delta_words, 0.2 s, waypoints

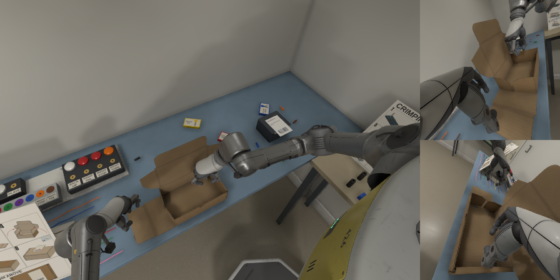R 3 836 438, 7 100 2, -99 7 -12, 16, tips 16 28 122, 18 73 124, 7 47 79, -11 44 71. L -253 835 312, 26 95 18, -27 25 -93, 28, tips 15 -20 123, 17 -81 123, 6 -47 80, -11 -44 71. Base. Camera 927, 1 79 61, 100 -2 0

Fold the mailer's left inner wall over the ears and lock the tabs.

R left 13 down 24 near 9 cw 7 tipright 2 open 8t499493500i499508500m500500500r500500500 L left 13 down 4 near 6 tipaway 1 cw 7 tipleft 8 close 2t500498500i500502500m500500500r500500499 B500500500
